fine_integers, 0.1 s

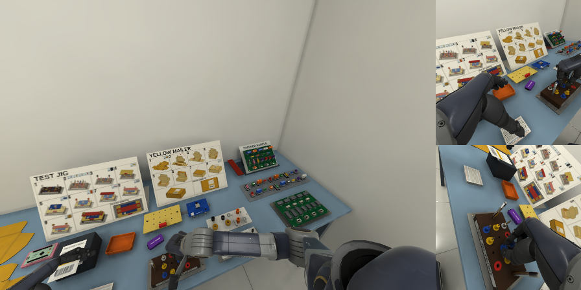R 401 26 47, 0 0 -100, 74 67 0, 0, tips 16 36 125, 17 56 126, 6 45 64, -10 42 57, -22 41 52. L 412 304 147, 0 -56 -83, -94 29 -19, 96, tips 15 12 123, 21 -106 124, 4 -106 125, -13 -107 122, -28 -104 102. Base. Camera 117 -30 714, 80 -30 -53, -35 -94 0
40134,2592,4662,-12734,-28671,-1,0,1555,3582,12466,1678,5590,12626,644,4463,6417,-1044,4213,5743,-2185,4145,5205,41189,30353,14700,15547,-22247,6817,9600,1508,1200,12308,2108,-10567,12423,401,-10621,12529,-1252,-10689,12155,-2813,-10439,10221,0,0,0

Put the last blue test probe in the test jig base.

40157,2586,4651,-12734,-28670,1,0,1555,3627,12416,1667,5542,12571,643,4461,6403,-1061,4233,5718,-2139,4101,5232,41172,30335,14715,15552,-22255,6809,9600,1507,1200,12309,2108,-10567,12423,401,-10621,12530,-1252,-10689,12155,-2813,-10439,10221,-5,1,-1
